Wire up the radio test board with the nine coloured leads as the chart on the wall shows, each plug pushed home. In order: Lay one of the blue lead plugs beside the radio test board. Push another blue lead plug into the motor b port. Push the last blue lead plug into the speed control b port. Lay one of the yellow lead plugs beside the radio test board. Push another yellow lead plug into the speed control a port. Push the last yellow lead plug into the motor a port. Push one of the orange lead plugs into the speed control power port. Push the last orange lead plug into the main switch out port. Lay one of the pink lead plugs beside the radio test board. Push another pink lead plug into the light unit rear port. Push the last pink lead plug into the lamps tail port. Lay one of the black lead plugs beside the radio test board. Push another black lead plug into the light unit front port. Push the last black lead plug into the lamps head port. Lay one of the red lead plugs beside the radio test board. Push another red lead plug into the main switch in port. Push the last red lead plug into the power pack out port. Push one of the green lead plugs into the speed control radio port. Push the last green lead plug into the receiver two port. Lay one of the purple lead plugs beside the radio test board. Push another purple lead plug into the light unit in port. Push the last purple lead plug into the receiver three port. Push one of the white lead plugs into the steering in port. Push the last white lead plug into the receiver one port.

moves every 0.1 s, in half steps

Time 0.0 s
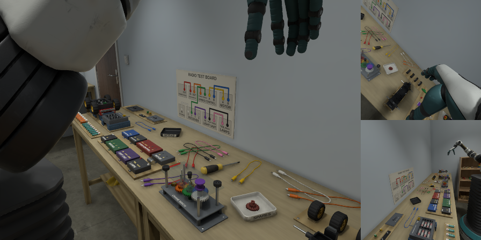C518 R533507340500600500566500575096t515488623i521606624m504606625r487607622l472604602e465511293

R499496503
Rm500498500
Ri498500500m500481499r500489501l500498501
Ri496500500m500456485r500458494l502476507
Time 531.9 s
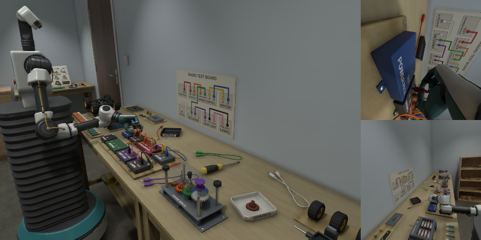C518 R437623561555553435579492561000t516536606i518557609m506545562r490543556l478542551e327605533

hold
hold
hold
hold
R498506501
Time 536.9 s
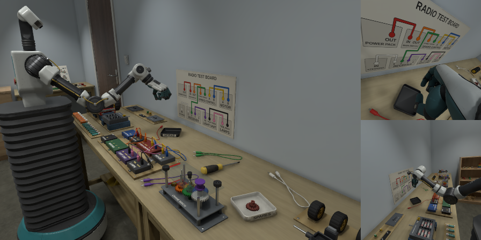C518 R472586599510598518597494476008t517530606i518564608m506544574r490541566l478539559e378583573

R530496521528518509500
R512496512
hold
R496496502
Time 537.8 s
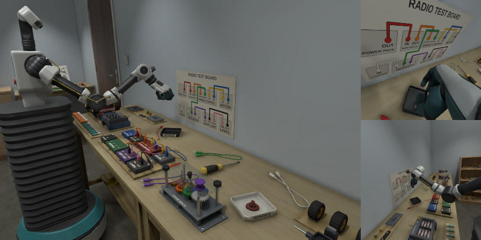C518 R474587602508596527595500470008t517530606i518564608m506544574r490541566l478539559e377580577

B487538497
B488536497
B492525498
hold
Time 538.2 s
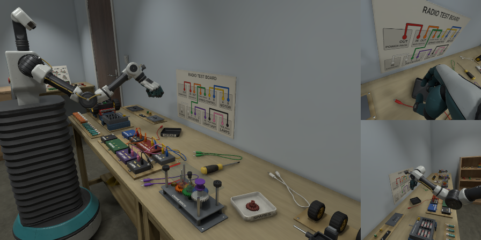C518 R458585612509596526595499470008t517530606i518564608m506544574r490541566l478539559e365580585

hold
hold
hold
hold
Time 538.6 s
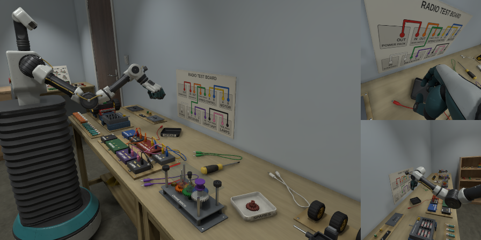C518 R462587609508596526595500469008t517530606i518564608m506544574r490541566l478539559e365580585

hold
hold
hold
hold
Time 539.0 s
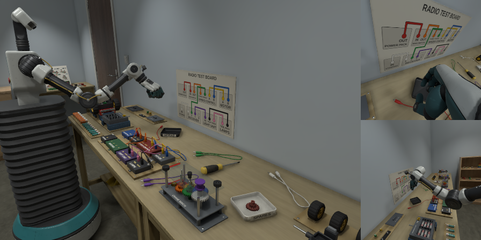C518 R460586611509596526595500469008t517530606i518564608m506544574r490541566l478539559e365580585

hold
hold
R496522502
R496550502
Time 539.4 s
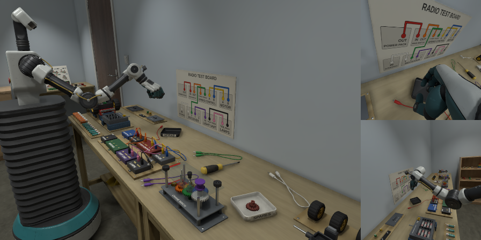C518 R460587610509596526595499469008t517530606i518564608m506544574r490541566l478539559e364580585

R496582500
R497594499
R497602499
R497600499
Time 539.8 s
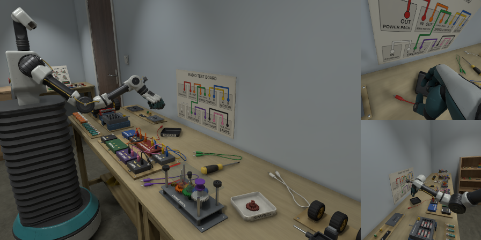C518 R460606610508596526595500470008t517530606i518564608m506544574r490541566l478539559e359587583

R496588500
R496574502
R496560502
R498546501
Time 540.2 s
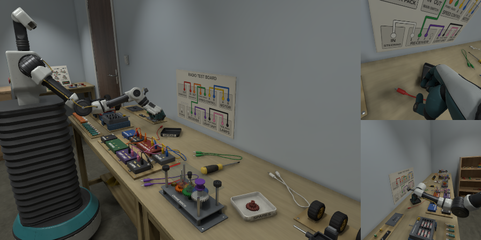C518 R460623610508596526595500470008t517530606i518564608m506544574r490541566l478539559e355590583

R497524499
hold
hold
hold
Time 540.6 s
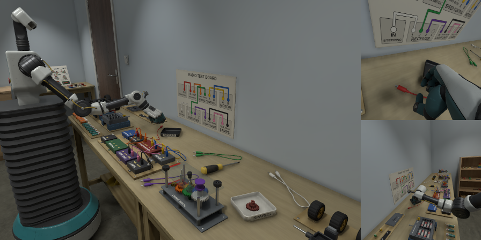C518 R460626610509596526595500469008t517530606i518564608m506544574r490541566l478539559e355591583

hold
hold
hold
R497494499
hold
R496494500
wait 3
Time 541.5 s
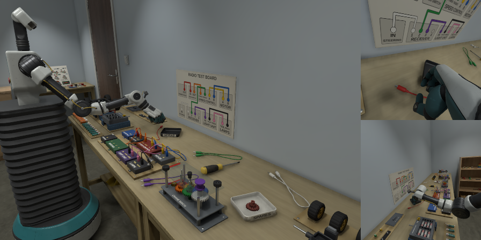C518 R460626610509596526595500469008t517530606i518564608m506544574r490541566l478539559e355591583

R503514521
R508532540
R510540548501500502500
R509536542
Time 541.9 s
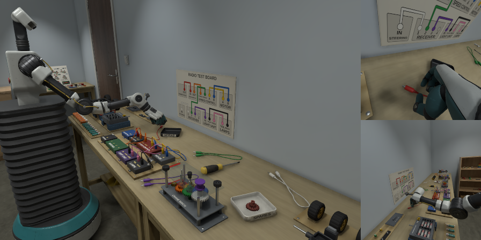C518 R462631616508596526595500470008t517530606i518564608m506544574r490541566l478539559e356589589

R505530524
R500522509
R498512505
R499502507
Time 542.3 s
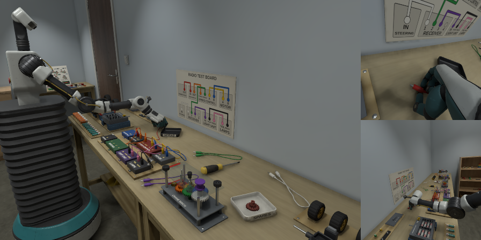C518 R463637619508596526595501469008t517530606i518564608m506544574r490541566l478539559e357587593

R498498505
hold
hold
hold
R498500501t501505500i501495500
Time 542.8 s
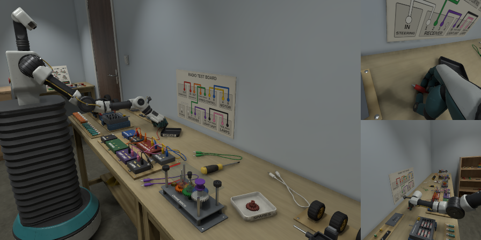C518 R463637620508596527595501469008t517530606i518564608m506544574r490541566l478539559e357587593

R498502501
R498502501t500504500i500494500
Ri501495500
R496498500t500501498i501496497
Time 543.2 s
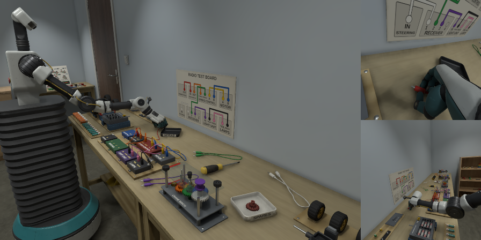C518 R463638620508596526595500469002t517534607i518558609m506544574r490541566l478539559e357586594

Rt502511493i503488492m500500497r500500498l501500498
Rt503520487i504481486r500500497
Rt503522486i502480486m500500497l501500497
Rt503520488i500483489m500500497r500500497
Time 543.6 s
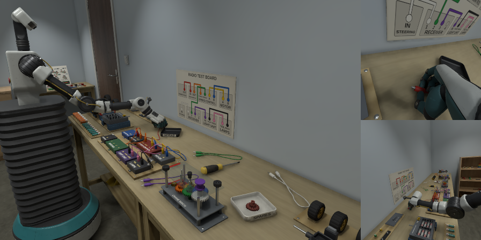C518 R463638620508596526595501469000t517536605i520556606m506544571r490541563l479539557e357587594

Rt503515492i502486493m500500497r500500497l501500498
R497492499t502511495i501490495m500500497r500500497l500500498
R497490499t502510495i502490495m500500497r500500497l500500498
R497484499i502490495m500500497l500500498
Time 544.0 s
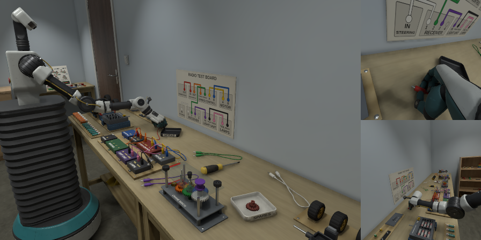C518 R463638620508596526595501469000t518535606i519556607m507544567r490541560l479540554e357587594

R498476501m500500497r500501497l500501498
R498464501
R498460501m500501498l500501499
R496470500r499501499l500501499
